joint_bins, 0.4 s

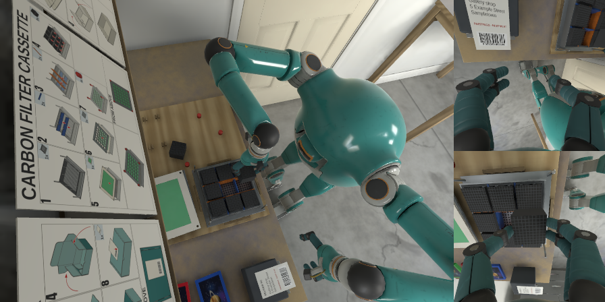R joints 128 50 -77 119 -78 84 104, 398 -15 128, 7 4 -100, -99 13 -6, 49, tips 0 -33 145, 12 33 146, -12 33 147. L joints 63 119 -22 123 -45 77 -64, 368 298 185, -1 -33 -94, -14 -94 33, 67, tips 0 43 145, 12 -42 147, -12 -42 147. Torso joints 374. Base. Camera 691 205 1004, -27 -32 -91, -90 42 11

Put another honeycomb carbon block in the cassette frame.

124 118 123 124 118 123 134 70 128 128 128 128 128 128 128 128 128 128 129 127 128 128 128 127 136 128 128 128 128 128 128 128 128 128 128 128 128 128
